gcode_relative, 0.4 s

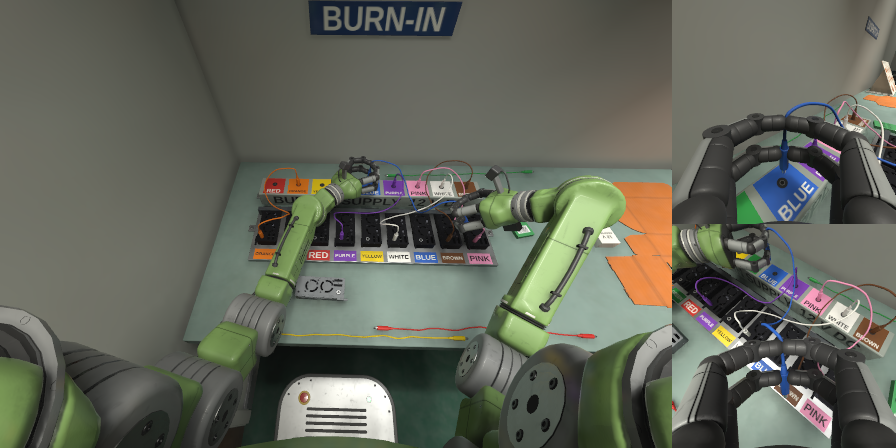R 515 -288 187, 51 41 -76, 63 -78 0, 0, tips 18 -7 130, 18 5 130, -18 10 129, -18 -10 129. L 712 -94 141, 72 -69 -3, -69 -72 1, 0, tips 18 6 130, 18 -5 130, -18 -9 129, -18 11 129. Base. Camera 105 1 712, 57 1 -82, 2 -100 0

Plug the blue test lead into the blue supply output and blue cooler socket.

T1 G91 G1 X-5.0 Y6.2 Z-11.1 A-0.2 B0.6 C0.6 S0.0
T2 G91 G1 X6.6 Y-7.6 Z-16.9 A0.1 B-0.3 C-0.1 S0.0
